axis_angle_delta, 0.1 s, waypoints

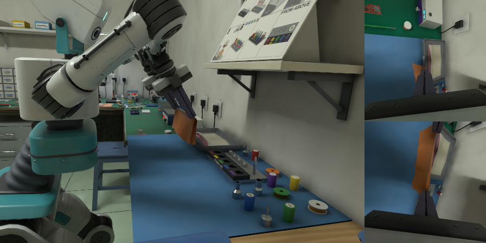R 456 -110 169, 54 -2 -84, 84 -2 54, 2. L 464 84 169, 54 -2 -84, 84 -2 54, 2. Base. Camera 111 -880 326, 37 91 -21, 93 -37 4

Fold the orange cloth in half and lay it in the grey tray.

right position: 2.6 4.9 0.2; rotation: -0.03 -0.89 -0.45 8.6; gripper: 0.3
left position: 3.8 4.8 0.2; rotation: -0.07 -0.89 -0.46 8.1; gripper: 0.3
base: 0.0 0.0 0.0
